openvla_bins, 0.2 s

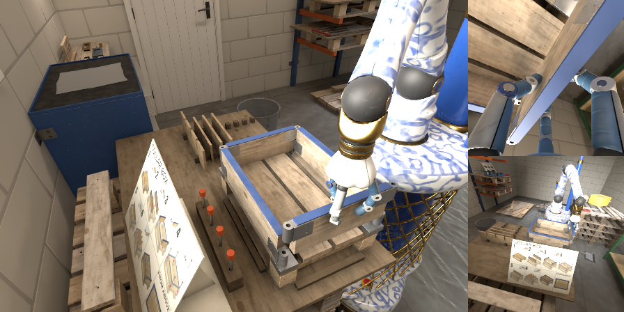R 236 115 577, 8 83 55, 38 49 -79, 39, tips 0 -15 150, 29 16 146, -29 16 146. Base. Camera 823, -4 -80 -60

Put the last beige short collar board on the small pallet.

128 128 130 133 127 129 42 128 128 128 128 128 128 128 128 128 128 128 128
